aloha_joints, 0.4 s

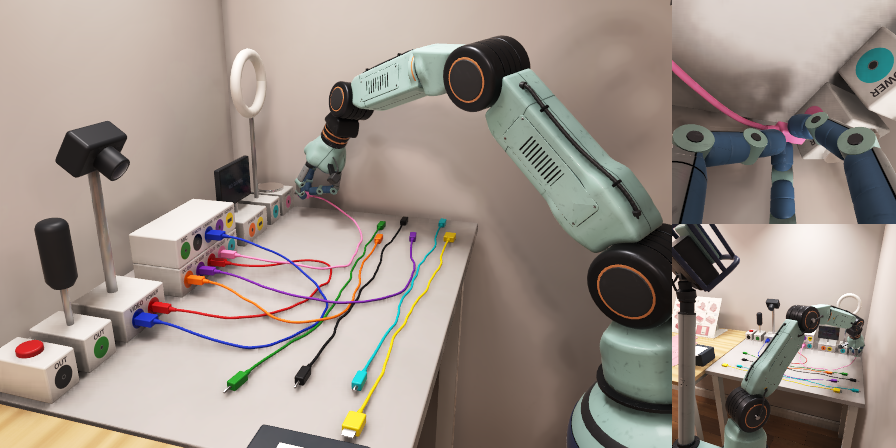R joints 34 29 69 20 41 -46, 625 -359 52, 48 -18 -86, 88 11 47, 5, tips 0 -7 134, 13 5 147, -10 4 146. Torso joints 51. Base. Camera 149 843 446, 30 -89 -35, -95 -32 -2
[0.592, 0.510, 1.202, 0.350, 0.721, -0.807, 0.04, 0.000, -0.007, 0.134, 0.013, 0.005, 0.147, -0.010, 0.004, 0.146, 0.051, 0.000, 0.000, 0.000]

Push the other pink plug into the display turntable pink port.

[0.599, 0.511, 1.242, 0.462, 0.708, -0.844, 0.00, 0.000, -0.004, 0.132, -0.001, -0.002, 0.140, 0.008, -0.005, 0.134, 0.051, 0.000, 0.000, 0.000]
